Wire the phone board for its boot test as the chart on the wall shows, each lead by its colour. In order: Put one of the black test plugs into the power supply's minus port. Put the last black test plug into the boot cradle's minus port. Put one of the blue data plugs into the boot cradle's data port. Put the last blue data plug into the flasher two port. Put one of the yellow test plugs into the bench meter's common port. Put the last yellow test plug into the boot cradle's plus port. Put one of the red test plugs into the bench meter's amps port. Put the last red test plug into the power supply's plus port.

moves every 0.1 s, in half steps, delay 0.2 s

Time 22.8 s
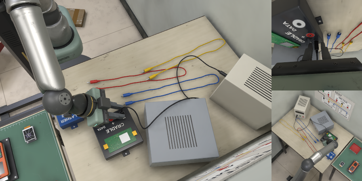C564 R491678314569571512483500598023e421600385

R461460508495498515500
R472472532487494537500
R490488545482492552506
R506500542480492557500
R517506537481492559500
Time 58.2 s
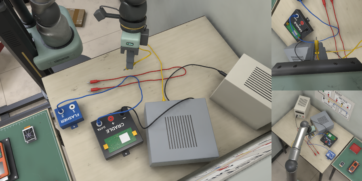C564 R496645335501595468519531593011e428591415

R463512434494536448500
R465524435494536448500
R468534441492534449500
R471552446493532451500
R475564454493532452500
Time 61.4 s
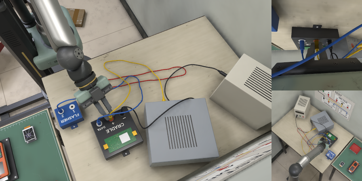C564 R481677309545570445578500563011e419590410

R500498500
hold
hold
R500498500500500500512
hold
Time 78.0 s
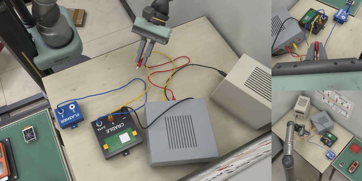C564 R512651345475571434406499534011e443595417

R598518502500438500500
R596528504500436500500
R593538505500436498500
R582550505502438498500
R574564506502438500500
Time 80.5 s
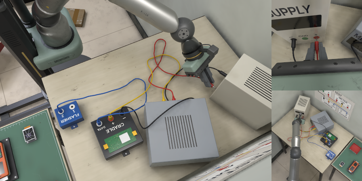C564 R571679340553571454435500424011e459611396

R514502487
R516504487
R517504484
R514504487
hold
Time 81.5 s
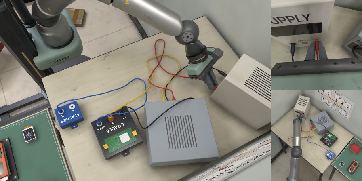C564 R573679338553571454435500424011e460613394

R498500502
hold
hold
R498500502500500500512
hold
hold
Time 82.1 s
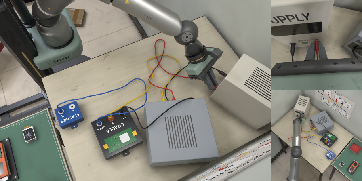C564 R573679338554571454435500424019e460612395

hold
R491488508
R476466521
R464434533
R462406544
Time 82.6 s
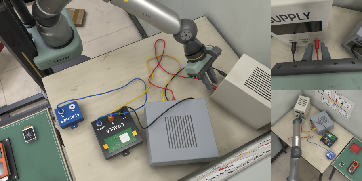C564 R571675340554571454435500424023e457609397

R466394545
R475400539
R483420528502500502540
R490442520500500502540
R494466513500500500540
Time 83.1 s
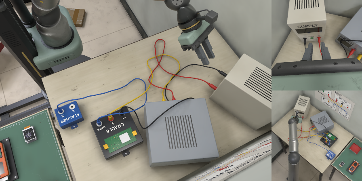C564 R562649351554571454435501424031e445599404

R499484506500500500540
R500496498500500500539
hold
hold
hold
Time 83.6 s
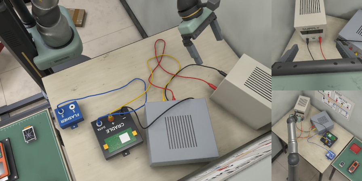C564 R562645352554571454435500424110e444598406

hold
hold
hold
hold
hold
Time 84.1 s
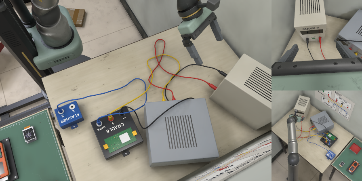C564 R562645352554571454435500424110e444598405

hold
hold
hold
hold
hold
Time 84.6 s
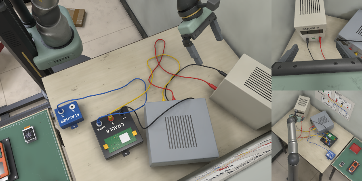C564 R562645352554571454435500424110e444598405

done
